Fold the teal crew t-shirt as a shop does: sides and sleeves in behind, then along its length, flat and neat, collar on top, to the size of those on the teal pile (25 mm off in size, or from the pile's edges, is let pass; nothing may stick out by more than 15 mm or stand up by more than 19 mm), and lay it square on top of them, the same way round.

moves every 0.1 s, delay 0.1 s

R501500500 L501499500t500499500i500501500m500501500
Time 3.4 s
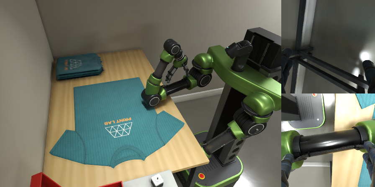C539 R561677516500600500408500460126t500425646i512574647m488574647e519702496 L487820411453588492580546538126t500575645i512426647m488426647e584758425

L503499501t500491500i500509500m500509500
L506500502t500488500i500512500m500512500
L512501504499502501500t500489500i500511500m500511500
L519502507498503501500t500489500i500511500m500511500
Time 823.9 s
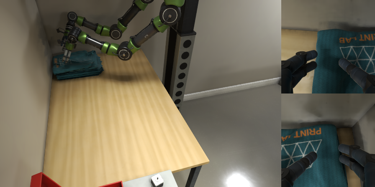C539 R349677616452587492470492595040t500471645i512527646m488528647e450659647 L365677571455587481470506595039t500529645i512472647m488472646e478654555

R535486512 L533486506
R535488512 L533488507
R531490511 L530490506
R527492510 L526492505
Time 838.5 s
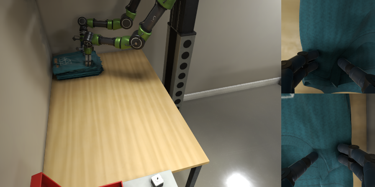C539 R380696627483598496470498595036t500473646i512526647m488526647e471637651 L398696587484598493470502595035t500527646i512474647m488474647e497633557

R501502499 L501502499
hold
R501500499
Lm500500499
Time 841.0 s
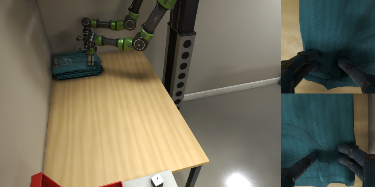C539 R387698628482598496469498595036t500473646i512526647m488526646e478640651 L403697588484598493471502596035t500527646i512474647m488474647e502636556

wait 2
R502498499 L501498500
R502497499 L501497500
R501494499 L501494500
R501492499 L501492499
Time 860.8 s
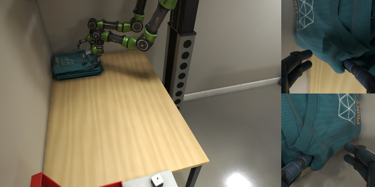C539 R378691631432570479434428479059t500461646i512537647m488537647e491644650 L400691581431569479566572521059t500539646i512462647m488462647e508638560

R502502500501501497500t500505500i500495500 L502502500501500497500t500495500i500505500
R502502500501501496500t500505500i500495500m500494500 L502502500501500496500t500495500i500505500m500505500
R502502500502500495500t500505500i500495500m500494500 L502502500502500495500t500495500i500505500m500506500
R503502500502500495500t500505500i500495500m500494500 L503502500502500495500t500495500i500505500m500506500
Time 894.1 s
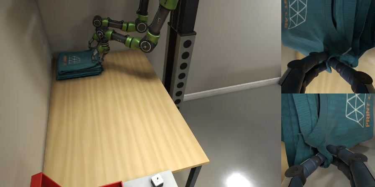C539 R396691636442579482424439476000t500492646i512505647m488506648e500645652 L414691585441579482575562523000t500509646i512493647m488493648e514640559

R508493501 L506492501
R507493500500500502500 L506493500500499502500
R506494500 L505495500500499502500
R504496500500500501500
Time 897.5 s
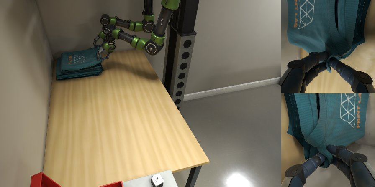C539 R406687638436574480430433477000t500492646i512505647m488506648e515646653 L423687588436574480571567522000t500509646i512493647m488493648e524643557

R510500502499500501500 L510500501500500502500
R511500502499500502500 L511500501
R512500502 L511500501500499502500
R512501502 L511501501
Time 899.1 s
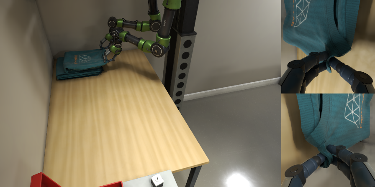C539 R418693641434572479431431478000t500492646i512505647m488506648e528644654 L434692590434572479569569522000t500509646i512493647m488493648e533645554

hold
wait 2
R502500500 L502500500
R502501500 L502501500
R503503501 L504503500
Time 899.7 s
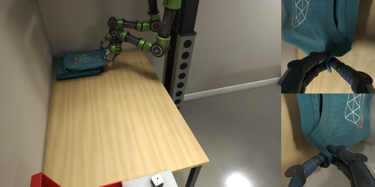C539 R418693641434572479431431478000t500492646i512505647m488506648e529644654 L434693590434572479569569522000t500509646i512493647m488493648e533645554

R504505501 L504505500
R505507501500501500500 L505507501
R505508501 L506509501
R505509501 L506509501
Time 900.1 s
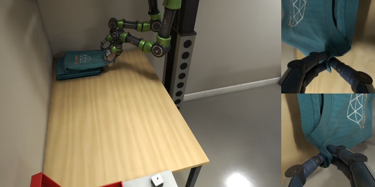C539 R419695641434572479431431479000t500492646i512505647m488506648e529644654 L435695590434572479569569522000t500509646i512493647m488493648e534645553

R505509501 L506509501
R505508501 L506509500499501500500
R504507500 L506508500
R504505500 L504505500
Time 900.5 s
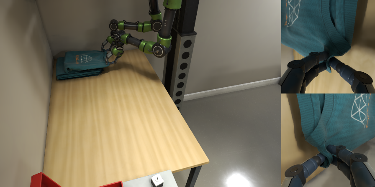C539 R420699642434572479431431479000t500492646i512505647m488506648e531643654 L437699590434572479569569521000t500509646i512493647m488493648e535645553

R503503500 L503503501
hold
hold
hold
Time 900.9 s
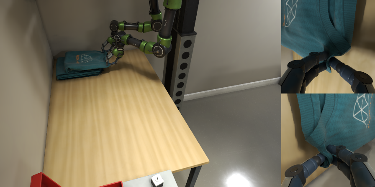C539 R420700642434572479431431479000t500492646i512506647m488506648e531643654 L437700591434572479569569521000t500509646i512493647m488493648e535645553

hold
Rt500535476i500473484m500472483 Lt500465477i500527484m500529483
Rt500522486i500486491m500484490 L502499499t500478486i500514491m500516490
Rt500493497i500512498m500511498 L502499499501499500500t500506498i500489499m500490499
R501500500t500472499i500528499m500528499 Lt500527500i500472500m500476500
Rt500467500i500533500m500532500 Lt500532500i500470500m500471499
Rt500474501i500525501 Lt500527500i500476500m500474499
Rt500490500i500511500m500511500 Lt500511499i500489499m500487499
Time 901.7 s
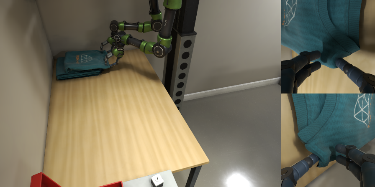C539 R420700642434572479431431479039t500471645i512527647m488527647e531643654 L437700590434572479569569522038t500529646i512472647m488475647e536645552

Rm500503500 L501500500t500502500i500497500
R502499500 L502500500
hold
R503499500 L503499500t500499500
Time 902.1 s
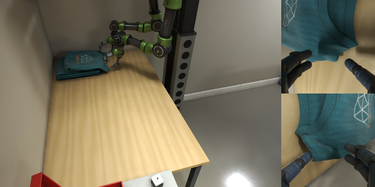C539 R420700642434572479431431479060t500461645i512538647m488538647e532643654 L438700590434572479569569522060t500540645i512462646m488462646e536645552

R503499500 L503499500
R503499501 L503499501
R503499501 L503499501
R503499501 L504499501
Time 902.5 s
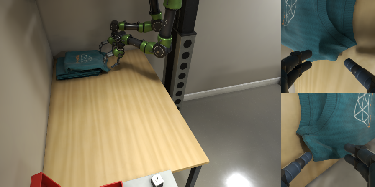C539 R421700642434572479431431479060t500461645i512538647m488538647e532643654 L438700591434572479569569522060t500539645i512462647m488462646e536645552

R504499500
R504499500 L504499500
R505498501 L504499501
R505498501 L505498501
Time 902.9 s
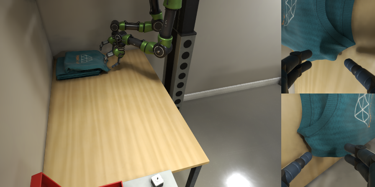C539 R422700642434572479431431479060t500461645i512538647m488538647e533643654 L439700591434572479569569522060t500539645i512462647m488462646e536645552

R505498501 L505498501
R505497501 L506497501
R506497501 L506497501
R506497501 L506497501
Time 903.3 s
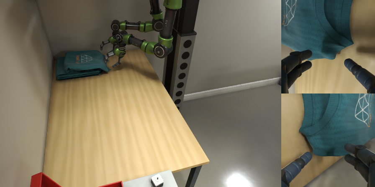C539 R423699643434572479431431479060t500461645i512538647m488538647e535643654 L441699591434572479569569522060t500539645i512462647m488462646e538646551

R506497501 L506497501
hold
hold
hold
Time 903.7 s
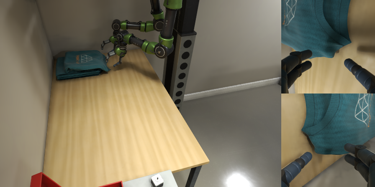C539 R425698643434572479431431479060t500461645i512538647m488538647e536642654 L442698592434572479569569522060t500539645i512462647m488462646e538646551

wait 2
R501498500500500501500t500504500i500496500m500496500 L501498500500500501500t500496500i500504500m500504500
R501496500t500507500i500494500m500494500 L501496500t500493500i500506500m500506500
R501492500499500501500t500509499i500493499m500493499 L501493500500499502500t500491499i500507499m500507500
R501489500498501501500t500502500i500497500m500497500 L501489500t500498500i500503500m500502500
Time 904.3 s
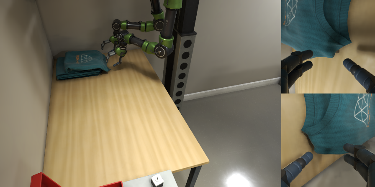C539 R425698643433572479432430479052t500465645i512534647m488534647e536642654 L442698592433572479568570522051t500535645i512466647m488466646e539646551

R501485500498501502500t500504500i500495500m500495500 L500485500501499503500t500496500i500505500m500504500
R500481500498502503500t500506499m500495499 L499481500501499503500i500502500
R499479499497502503500t500519495i500486497m500486497 L499479499501498504500t500483496i500512498m500513498
R497478498496502503500t500503500i500498500m500497500 L498478498501498505500t500499500i500502500m500502500
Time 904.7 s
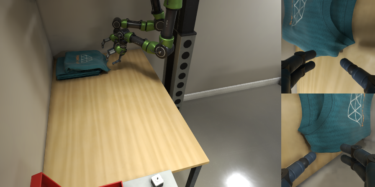C539 R425693643432570479433428481042t500470645i512530646m488530646e537642654 L442693592432570479566571523043t500530645i512470646m488469646e539646550

R496479498496502503500t500496502m500501501 L497479498501498505500t500493499i500507499m500506499
R496480498496502503500 L495481498501497505500t500507502i500497501m500497501
R496483498496503503500m500503501 L495484498502496504500i500497501
R495486498496504502500t500498500 L494486498503496504500
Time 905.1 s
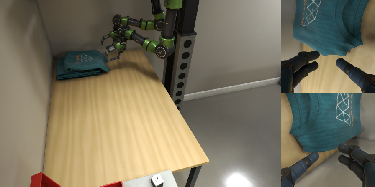C539 R423685643428566477435425487037t500472646i512527646m488527646e538642653 L440685591428566478561575527033t500525645i512475646m488474646e540646550

R493488497494506500500 L493488498505494503500
R491489497493508497500 L491489498508492502500
R489489496491509496500 L488489497509491501500
R487490495491509495500 L485490496510490501500
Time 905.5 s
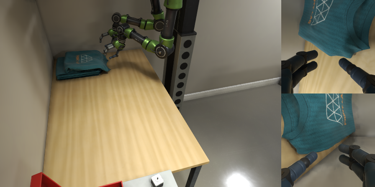C539 R421681642427565478434425496039t500471645i512527646m488528647e535642653 L438681591428565477556575535039t500529645i512473647m488473646e539646550

R485491494491509496500 L483490495510490500500
R483491494491509495500 L482491495510490500500
R482491493491509496500 L481491495510490501500
R481492493491510495500 L480492494510490501500
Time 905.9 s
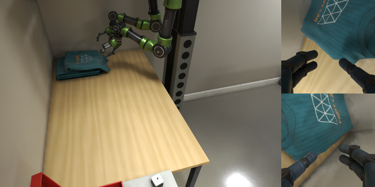C539 R415678640428567479431429512039t500471645i512527646m488528647e528644653 L432678589431568476551570550039t500529645i512473647m488473646e535645552

R480493492492510495500 L479493494510490501500
R480493491492509495500 L478493494510491501500
R479493491491509496500 L478494493509491501500
R479494492491509496500 L478494493510491500500
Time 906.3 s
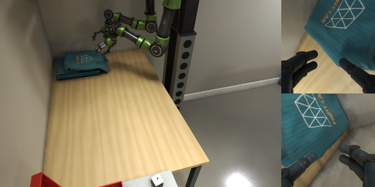C539 R407675637430569481429436529039t500471645i512527646m488528647e516646653 L423675587433570476542562566039t500529645i512473647m488473646e529644554

R478495492491510496500 L478495493510490500500
R479496492491510496500 L477496494510490501500
R480497491491510495500 L478497494509490501500
R481498491492510495500 L479498494509490501500
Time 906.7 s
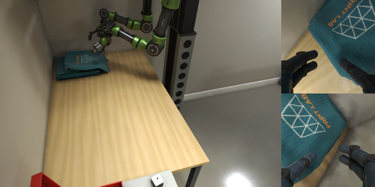C539 R400674635432570481430443542039t500471645i512527646m488528647e510646653 L416674585436573477535555576039t500529645i512472647m488473646e524644555

R480498491493510495500 L480498494509489500500
R481498492493511495500 L480499495509489500500
R481498492493511494500 L480499495509488499500
R481499492493512494500 L480499495509488499500
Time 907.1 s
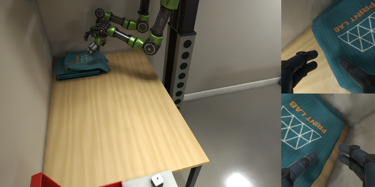C539 R392674631434574484433453558039t500471645i512527646m488528647e499645653 L407674583439576477523545586039t500529645i512472647m488473646e517642556

R480499491493512494500 L479499494509488499500
R480500491494512494500 L479500494508488500500
R480499491494511494500 L479500494508488500500
R480499491494511494500 L479500494508488500500
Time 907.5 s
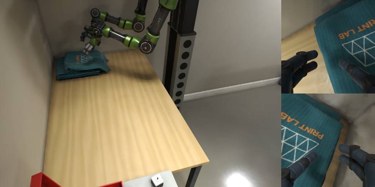C539 R385674629438577487439462569039t500471645i512527646m488528647e493644652 L400674581443579476511536592039t500529645i512472647m488473646e512640556

R480500491493512495500 L479500494509489500500
R479500491493512495500 L479500494509489499500
R479501491493512495500 L478501494509488499500
R479501491493511494500 L478501494508488499500
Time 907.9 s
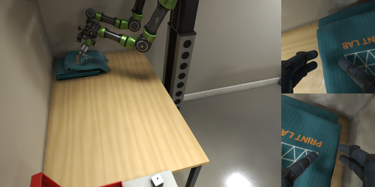C539 R377675626442581489447472580039t500471645i512527646m488528647e485642651 L392675579447582476498526596039t500529645i512472647m488473646e506638556

R479502491493511494500 L478502494508488500500
R479502490494511494500 L478502494508489500500
R480502491494511495500 L480503494508489500500
R482502491495511495500 L481503495508490500500
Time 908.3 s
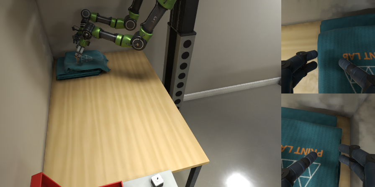C539 R369676622447585491459484590039t500471645i512527646m488528647e475639650 L383676577452585478482516597039t500529645i512472647m488473646e497633556

R485502493495509496500 L484503495506491500500
R488502494496507497500 L487501496505493500500
R492501496497505498500 L492501497504495500500
R495500497 L495500498
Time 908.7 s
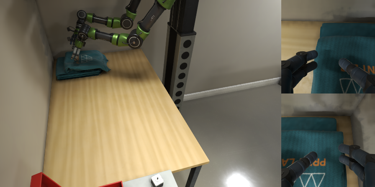C539 R363677620451587491467491594039t500471645i512527646m488528647e471637650 L377677576455587479473509596039t500529645i512472647m488473646e493631556

hold
hold
hold
hold
hold
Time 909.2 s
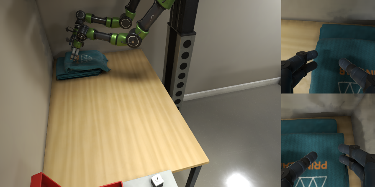C539 R362677620451587491469492595039t500471645i512527646m488528647e470637649 L376677575455587480470507595039t500529645i512472647m488473646e492630556

Re497502500 Le498502500
Re497506500 Le498506500
R501498499e496510500 Le498510500
Re496513500 L501498500e497513500
Re495515500 Le497515500
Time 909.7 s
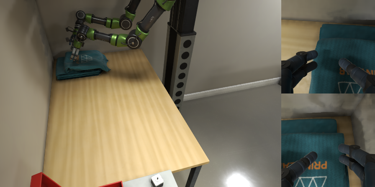C539 R362677619451587491469492595039t500471645i512527646m488528647e469639649 L376677575455587480471507595039t500529645i512472647m488473646e492632556

R501498500e495517500 Le496517500
Re494519500 L501498499e496519500
Re493520499 Le495521500
Re492521499 Le494521501
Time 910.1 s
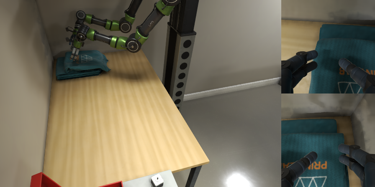C539 R362677620451587491469492595039t500471645i512527646m488528647e468645649 L376677576455587480471507595039t500529645i512472647m488473646e491638556

Re492521499 Le494521501
Re492521499 Le494521501
Re491521499 Le493521501
Re491521499 Le493521501
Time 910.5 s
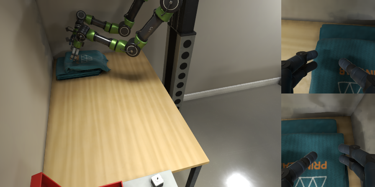C539 R362677620451587491469492595039t500471645i512527646m488528647e466652649 L376677575455587480470507595039t500529645i512472647m488473646e490646556

Re490520499 Le492520501
Re490519499 Le492519501
Re491517499 Le493517501
Re492515499 L502500500e493515501
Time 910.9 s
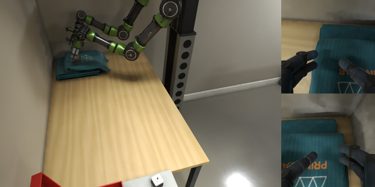C539 R362677620451587491469492595039t500471645i512527646m488528647e463660649 L376677575455587480470507595039t500529645i512472647m488473646e488654557

R502499499e493512499 Le494512501
R502500499e494510499 Le495509501
Re495507499
L501500499
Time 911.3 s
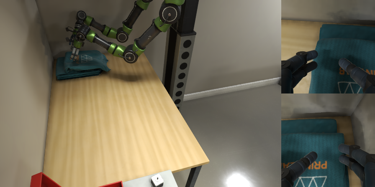C539 R362677620451587491469492595039t500471645i512527646m488528647e461666648 L376677576455587480470507595039t500529645i512472647m488473646e486660557

hold
hold
hold
R500500499 L501500499
R499501499 L499501499
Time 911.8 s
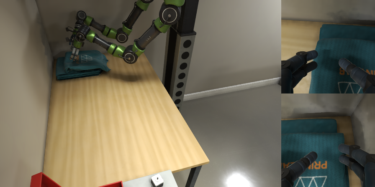C539 R362677620451587491469492595039t500471645i512527646m488528647e461666648 L376677575455587480470507595039t500529645i512472647m488473646e485660557

R497503498 L497503499
R496505498 L495504499
R494507497500501500500 L492506498
R492509497 L490508498500499500500
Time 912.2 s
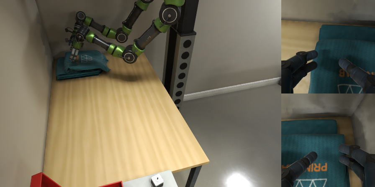C539 R360679619451587491470492595039t500471645i512527646m488528647e460666648 L374679575455587480470507595039t500529645i512472647m488473646e485659557

R491510496 L489510498
R490512496 L489512498
R491513496500500499500 L490513498
R492514496 L490513498
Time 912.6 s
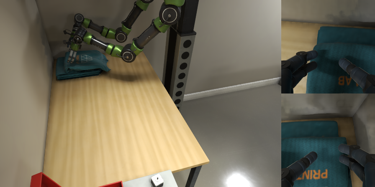C539 R356683618452587492470493595039t500471645i512527646m488528647e458665648 L369683575456587479470507595039t500529645i512472647m488473646e482657557

R493514497 L491513498
R494514497 L493514498501500500500
R495514498 L494515498
R495515498 L495515498
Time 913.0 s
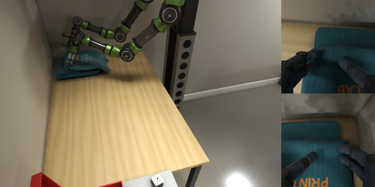C539 R354688617452588492470493595039t500471645i512527646m488528647e457664647 L366688574456587479470507595039t500529645i512472647m488473646e480656557

R496516499 L496515498
R497516499 L497516499
R499516499 L498516499
R500515499 L499515499
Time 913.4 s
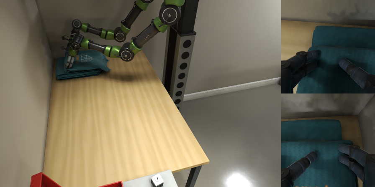C539 R352694617452588492470493595039t500471645i512527646m488528647e457664647 L364694574456587480470507595039t500529645i512472647m488473646e480655557

R501512499 L500512499
R501509499 L501510499
R501507499 L502507499
R501505500 L502505499
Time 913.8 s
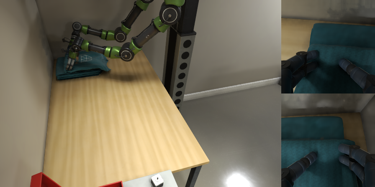C539 R352698617452587492470493595039t500471645i512527646m488527647e458664647 L364698574456587480470507595039t500529645i512472647m488473646e480655557

L501504500m500499501
hold
L501503500m500498501
hold
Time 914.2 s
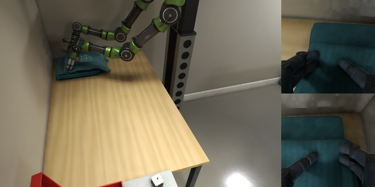C539 R352699617452587492470492595039t500471645i512527646m488527646e458664647 L364698574456587479470507595039t500529645i512472647m488473646e479655557

hold
R501503499 L501503499t500500501
R500503499m500502500 L500503499m500498501
R499503499 L499503498
R497503498m500502501 L498503498
R496503498499500500500 L497503498
R494503497 L495503497m500498502
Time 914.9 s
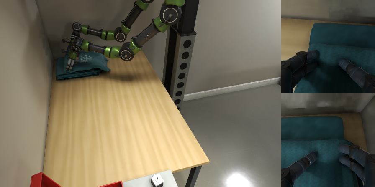C539 R351699617452587492470492595039t500471645i512527646m488528645e457664647 L363698574456587480470507595039t500529646i512472647m488472646e479654557

R493504497m500501502 L494504497
R492504497 L493504496t500500499
R491504497 L492504496m500499501
R491504496 L492504496
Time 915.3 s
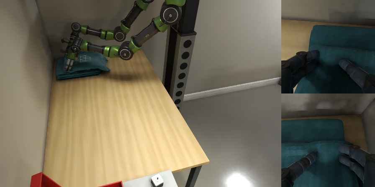C539 R349699616452587492471492595039t500471645i512527646m488528646e455662647 L362698573456587479469507595039t500529646i512472647m488472647e477653556

R491505496m500502502 L492505496t500501500
R491505496 L492505497
R491505497 L492505497
R491505497498499499500t500500501 L492505497
